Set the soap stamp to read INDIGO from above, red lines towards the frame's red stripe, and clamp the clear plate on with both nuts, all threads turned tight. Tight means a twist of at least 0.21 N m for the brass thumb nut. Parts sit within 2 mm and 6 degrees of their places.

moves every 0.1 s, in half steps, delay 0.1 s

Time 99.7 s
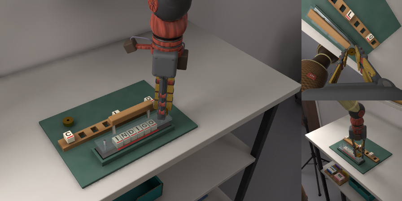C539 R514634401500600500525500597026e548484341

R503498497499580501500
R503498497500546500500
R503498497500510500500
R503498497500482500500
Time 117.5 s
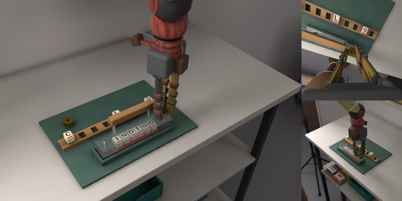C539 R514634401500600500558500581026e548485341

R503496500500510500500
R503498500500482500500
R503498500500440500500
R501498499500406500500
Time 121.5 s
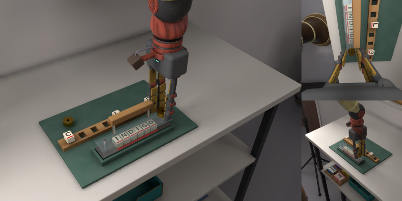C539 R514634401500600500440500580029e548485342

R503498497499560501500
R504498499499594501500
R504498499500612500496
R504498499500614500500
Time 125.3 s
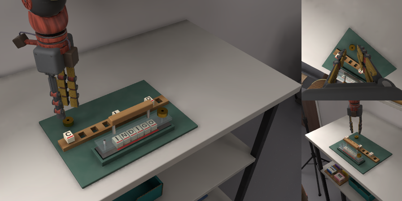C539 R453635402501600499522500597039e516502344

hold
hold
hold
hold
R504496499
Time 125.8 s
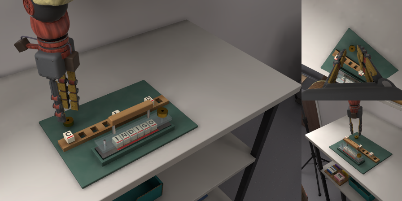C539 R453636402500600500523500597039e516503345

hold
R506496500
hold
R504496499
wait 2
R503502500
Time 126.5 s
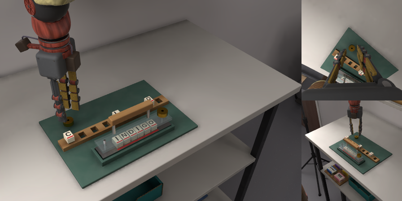C539 R454636402500600500523500597039e516503345

R503512500
R503524500
R501532499
R501528499
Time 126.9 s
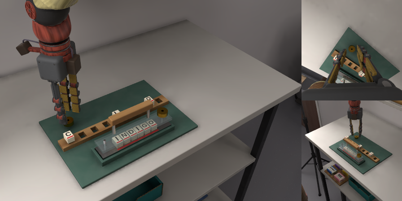C539 R454639402500600500523500597039e515505346

R500516500
R503504500
hold
hold
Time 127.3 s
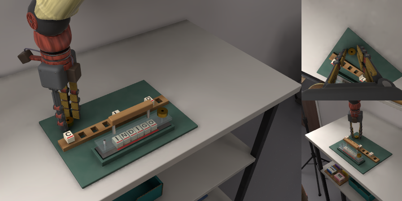C539 R454644402500600500523500597039e514508347

R501496499500500500485
R501498499
hold
R503498500
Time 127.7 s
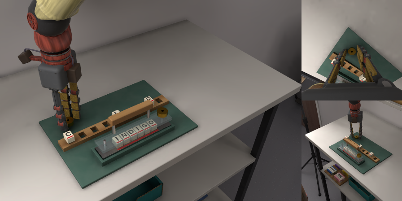C539 R454644402500600500523500597039e514508347

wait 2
R504496499500500500497
hold
R504496499500500500497
R501496499
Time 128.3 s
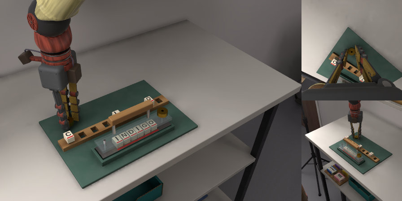C539 R454645402500600500523500597025e514508347

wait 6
R501484499
R501470499
R503444500501500501500
R506424497501496501500
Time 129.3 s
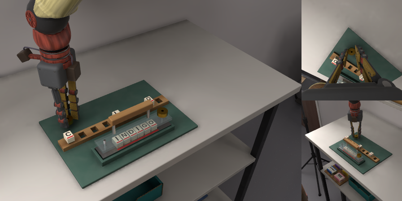C539 R453642402500600500523500597025e514506346

R511410492500478500500
R523414480499458499500
R533430470499434499500
R540448463500414500500
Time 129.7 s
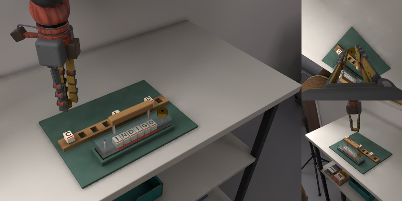C539 R455626400500600500508500600025e520496341

R545468458500402500500
R545480458499400499500
R545490458500400497500
R545496458500400497500
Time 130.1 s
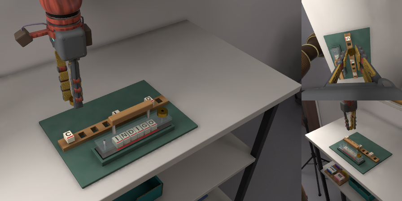C539 R464619392499600500444499583025e527487334

R547498456499400499500
R547496459499402499500
R545496461500406500500
R540498463500412500500
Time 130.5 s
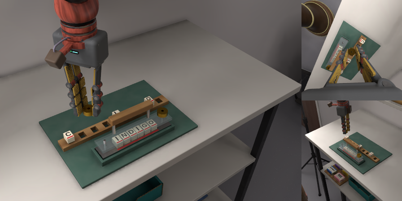C539 R473619384500600500403500526025e533481328

R533506470499430499500
R524520479499450499500
R513538490499474499500
R506550497500490500500
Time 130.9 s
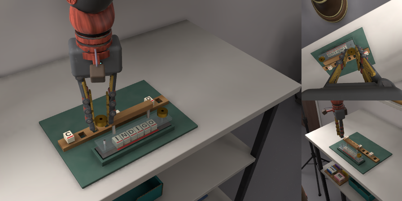C539 R480621377500600500403500474025e536479325

R504546499
R504530499
R504510499
hold
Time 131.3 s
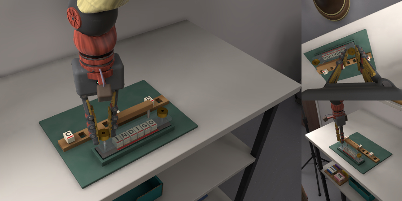C539 R480630377500600500405500470025e533483328

R501496499
hold
hold
hold
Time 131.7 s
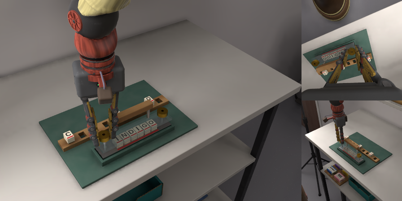C539 R480631377500600500405500470025e533484329

R503496500
R503496503
R503498503
R501504501
R501508499
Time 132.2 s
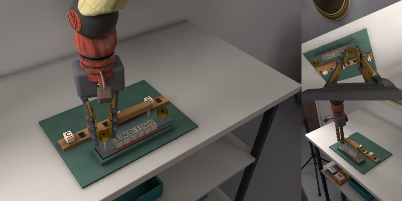C539 R480631377500600500405500470025e532484329

R501508499
R504508499
hold
R503506497500500500506
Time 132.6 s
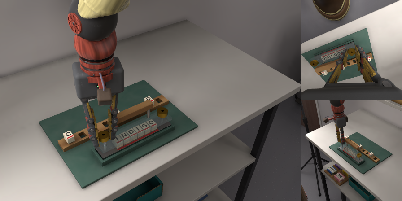C539 R480632378500600500405500470026e532485330

hold
hold
hold
hold
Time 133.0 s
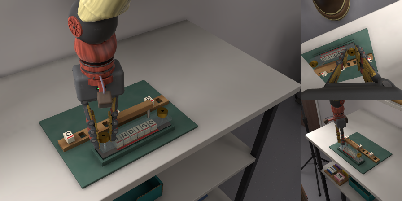C539 R480633377500600500405500470025e531485330

hold
R501496499499510501500
R501496499499524501500
R503496500500556500500
R503496500500584500500
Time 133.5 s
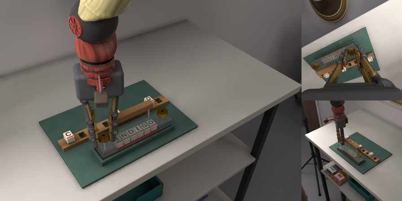C539 R480633378500600500402500482025e531485330

R503496497500600500500
R503496497500602503500
R503496497500602503500
R503496497499596501510
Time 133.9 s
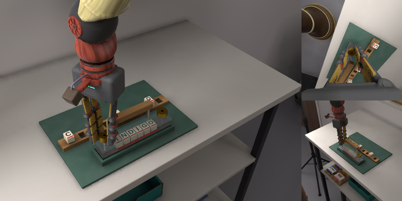C539 R480633377500600500414500551025e531485330

R501496499500572500507
R501498499500542500500
R501498499500510500500
R503496500500482500500
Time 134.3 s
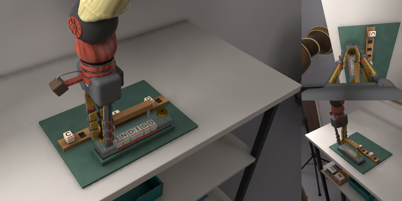C539 R480633377500600500444500583029e531485330

R503496500500442500500
R504496499500406500500
R504498499500388500500
R503496500500384500500
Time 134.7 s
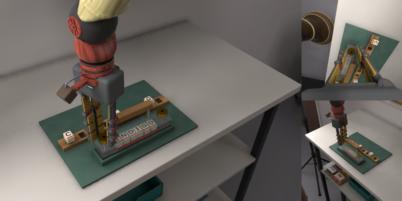C539 R480633377500600500412500547032e531485330

R503496500500384500500
R501496499500390500491
R501498499500420500500
R501498499500456500500
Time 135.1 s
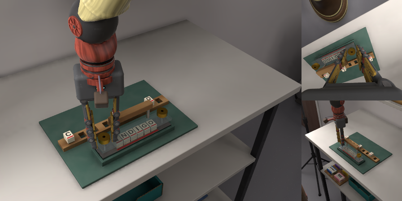C539 R480633377500600500405500470032e531485330

R503496500500490500500
R503496500500518500500
R503496500500558500500
R503496500501594501496
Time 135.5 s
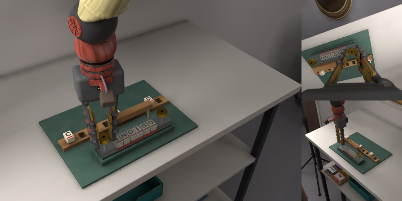C539 R480634377500600500405500469026e531485330

R503496500501612501500
R503496500499616501500
R503496500499616501500
R503496500500610500510
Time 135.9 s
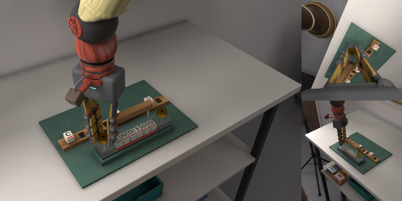C539 R480634377500600499412500547025e531485330

R503496500501580501507
R501496501501544501500
R501496501500510500500
R501496501500482500500
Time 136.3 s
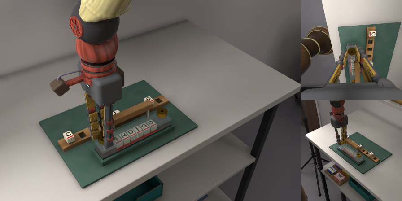C539 R480634377500600500444500583027e532485330

R503496497500442500500
R503496497501406501500
R503496497501388501500
R503496500501384499500
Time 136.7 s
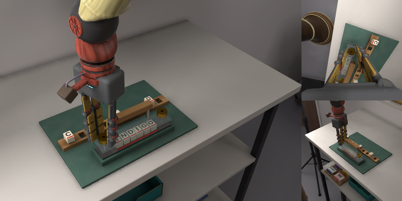C539 R480633377500600500412500547032e532485330

R503496500501384499500
R501498499500390500491
R503498497500420500500
R503496500500456500500
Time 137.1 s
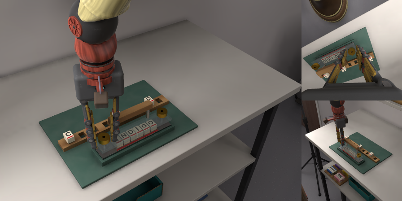C539 R480634377500600500405500470032e531485330

R503496500500490500500
R503496500500518500500
R501496499500558500500
R501496499500594500500
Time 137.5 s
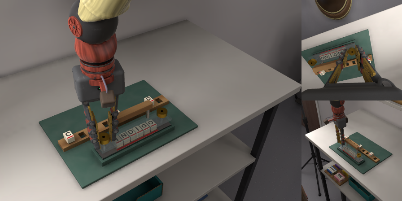C539 R480634377500600500405500469026e531485330

R503496500500612500496
R503496500500616503500
R503496500501616501500
R501496501501610501510
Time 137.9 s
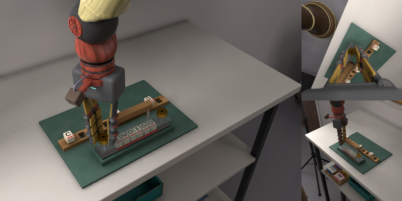C539 R480634377500600500411500546026e531485330

R501496501500580500507
R501496501500546503500
R501496501501512501500
R501496499500482500500
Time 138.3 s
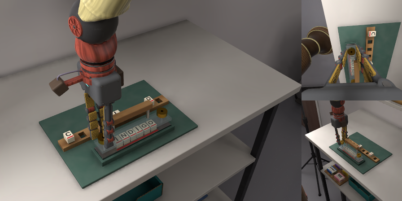C539 R480634378500600500445500583033e531485330

R503496497500440500500
R504498499500406500500
R504498499500388500500
R501498499500384500500
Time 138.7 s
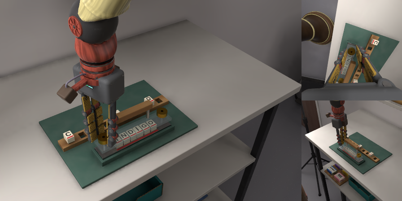C539 R480634377500600500412500548033e531485330

R501496499500384500500
R503496500500392500490
R503496500500420500500
R503496500500454500500
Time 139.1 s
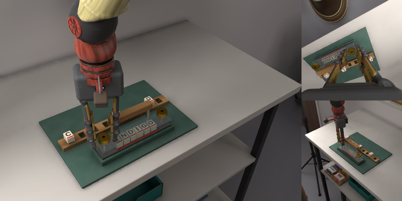C539 R480634378500600500404500471033e531485330

R503496497500490500500
R503496497500518500500
R504498499501560501500
R503498500501594501495
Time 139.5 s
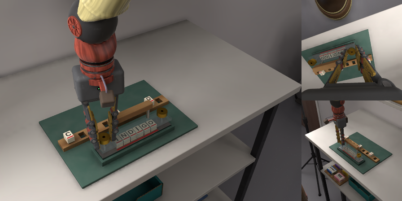C539 R480634377500600500405500469026e531485330

R503496500499612501500
R503496500499614501500
R503496500500614500500
R501496499500610500510
